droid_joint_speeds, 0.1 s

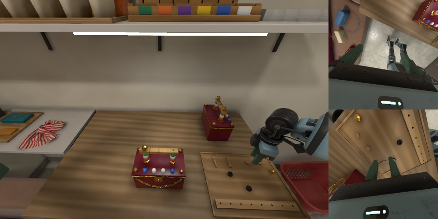R joints 85 74 -80 107 -99 81 -28, 418 -427 914, 0 1 -100, -87 50 1, 30. L joints 133 69 -75 130 -56 112 -111, 289 301 1205, 0 0 -100, 0 -100 0, 110. Torso joints 474. Base. Head -7 37. Camera 153 -11 1408, 79 -10 -60, -12 -99 0

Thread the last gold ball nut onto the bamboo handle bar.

[-0.19, 0.20, -0.03, -0.40, 0.07, -0.29, -1.28, 0.73, 0.00, 0.00, 0.00, 0.00, 0.00, 0.00, 0.00, 0.00, 0.000, 0.000, 0.000, 0.00, 0.00, 0.00]
